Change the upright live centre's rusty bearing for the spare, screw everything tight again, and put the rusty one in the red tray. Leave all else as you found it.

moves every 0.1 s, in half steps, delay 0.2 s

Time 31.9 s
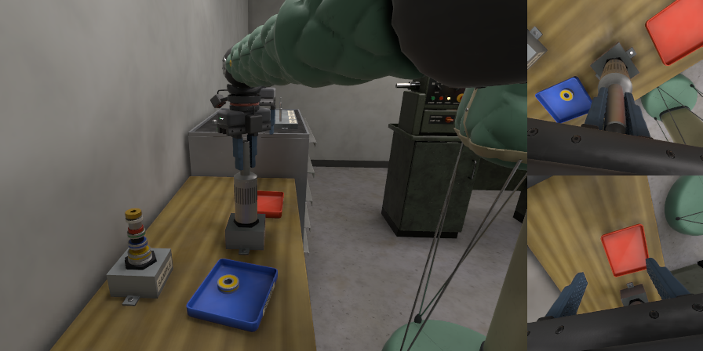C520 R494550478500600500599500483084e565447572 L489557417500600500566500575023e537489301

L502496500500386500500
L502496500500384500500e495510507
L502496500500386500500
L502496502500392500500e492506509
L502496502500426500500
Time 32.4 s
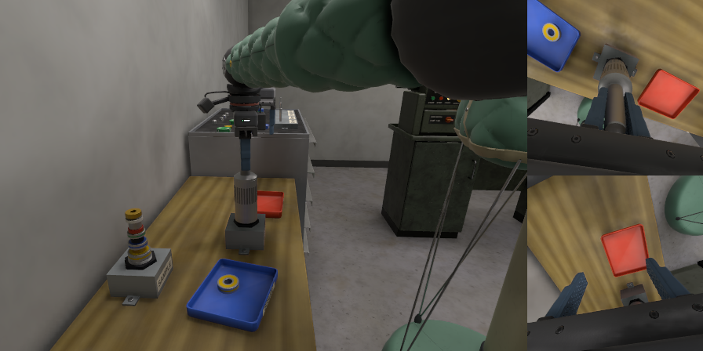C520 R494550478500600500599500483084e565447572 L489557417500600500459500591023e537490301

L502496502500464500510
L502496500500486500500
hold
L504498501
hold
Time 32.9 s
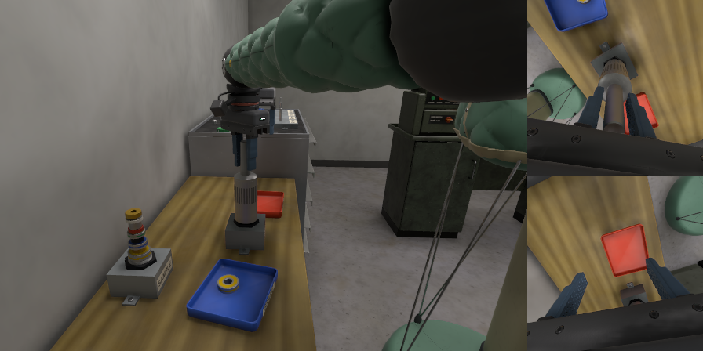C520 R494550478500600500599500483084e565447572 L489557417500600500429500570033e537490301

hold
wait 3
L502496502500546500500
L504496503500592500500e493498507
L504496503502614500500
L502496500500614500500
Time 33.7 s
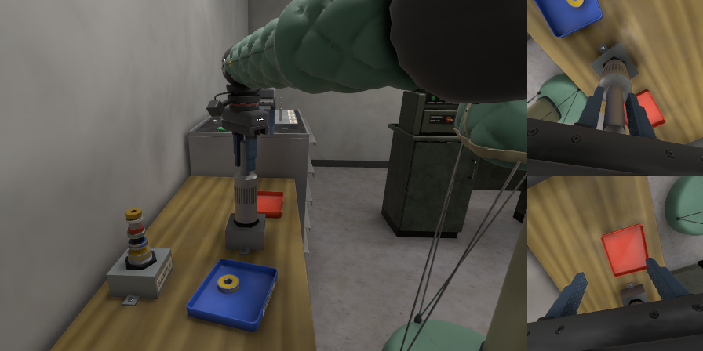C520 R494550478500600500599500483084e565447572 L489557417500600500455500589033e537490301

L502496500500614500500e492500509
L504496501500612500500
L504496501500614500500
L504498501500612500500e493498507
L502496502500614500500
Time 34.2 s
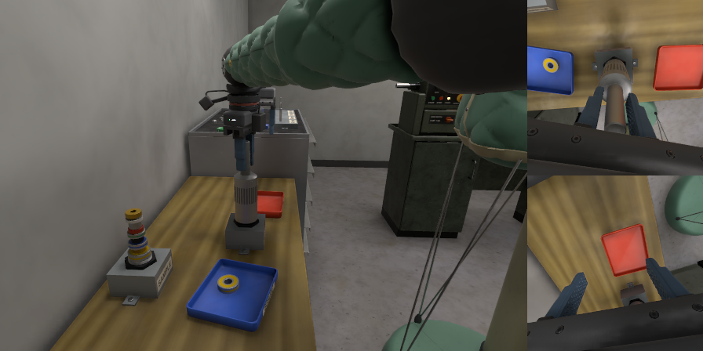C520 R494550478500600500599500483084e565447572 L489557417500600500554500584033e537489301

L502496502500614502500
L504498503500612500500e493498507
L504498501500614500500
L502496500500616500500
L502496500500612500500e493496507
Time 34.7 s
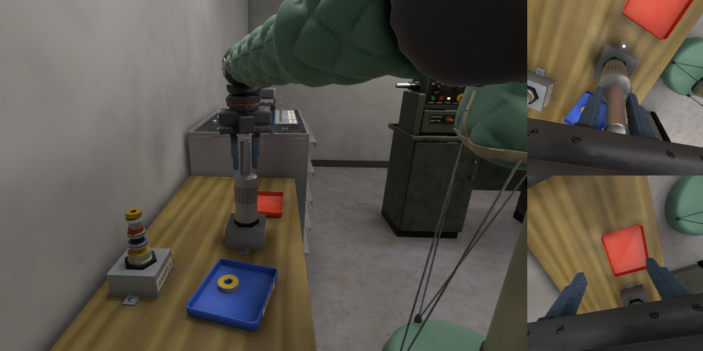C520 R494550478500600500599500483084e565447572 L489557417500600500600500495033e536488301

L502496502500616500500
L502494502502612500500
L504498501500614500500
L504498501500614502500e492498509
L504496503500614500500
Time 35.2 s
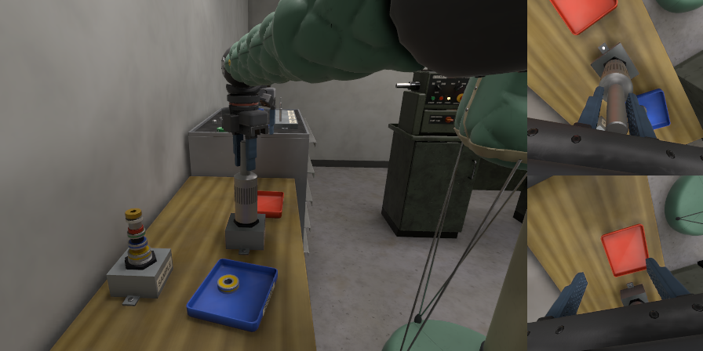C520 R494550478500600500599500483084e565447572 L489557417500600500546500411033e536487301

L502494500500612500500
L502496500500614500500e492500509
L504496501502608500500
L504496503502574500500
L502498500500536500467
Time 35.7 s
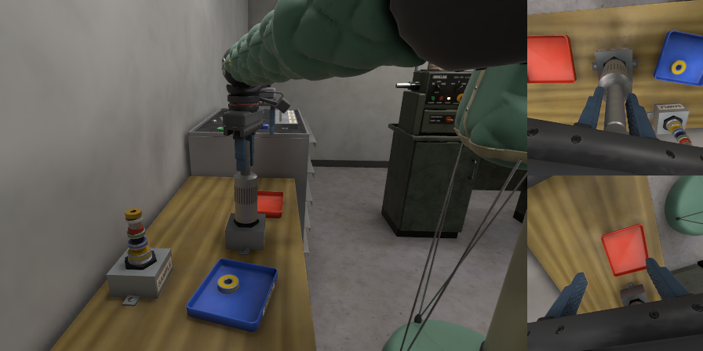C520 R494550478500600500599500483084e565447572 L489557417500600500442500418033e536485301

L502496500500514500500
hold
hold
hold
hold
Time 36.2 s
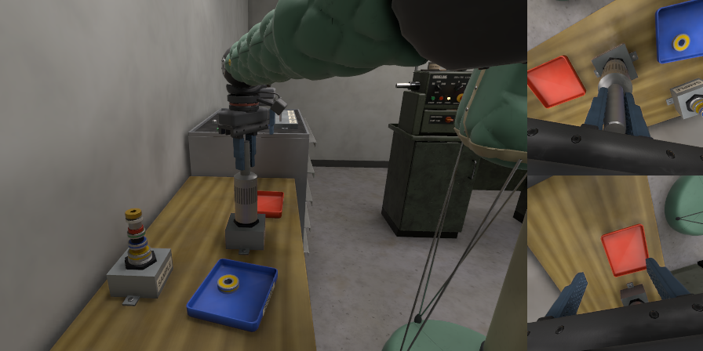C520 R494550478500600500599500483084e565447572 L489557417500600500434500425023e536486301

hold
L502496502500454500500e493498507
L502496502500408500500
L502496502500388500500
L504496501500386500500
L502496500498384500500e492506509
L502496502498386500500
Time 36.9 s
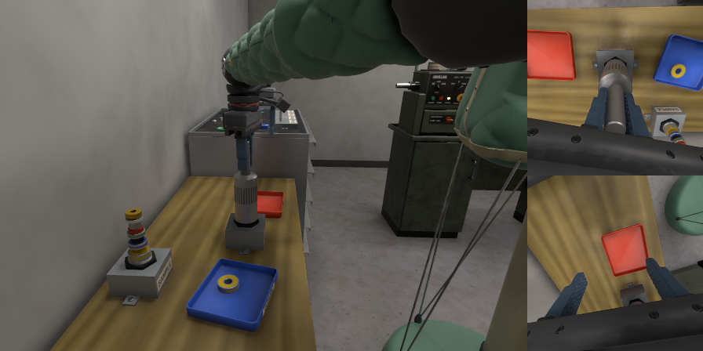C520 R494550478500600500599500483084e565447572 L489557417500600501502501400023e536486300

L504496503498388500500
L504496501500386500500e495508507
L504496501500386500500
L502496502498388498500
L502496502498384498500e490504510
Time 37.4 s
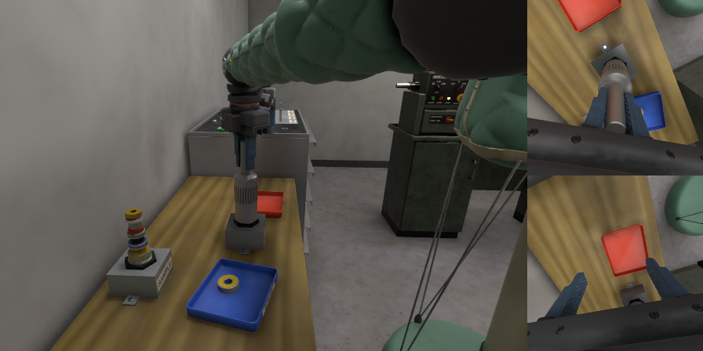C520 R494550478500600500599500483084e565447572 L489557417500600500587501451023e537487300

L504496503500384500500
L504496501500386500500
L502496500500386498500
L502496502500386498500e492506509
L504496503500386500500
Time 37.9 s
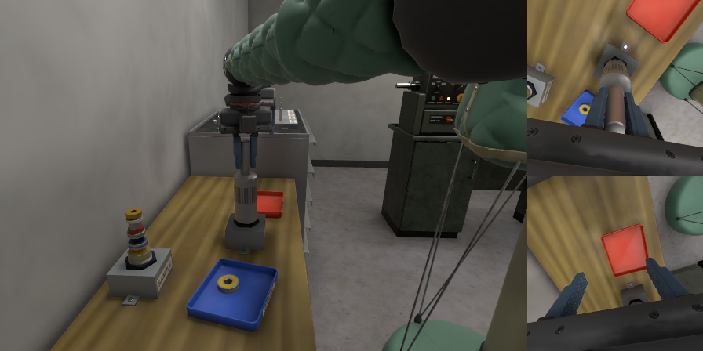C520 R494550478500600500599500483084e565447572 L489557417499600500591500542023e537489300

L504496503500388500500
L502496502500386500500e495510505
L502496502502386498500
L502494502502386500500e495506507
L502494502500388500500
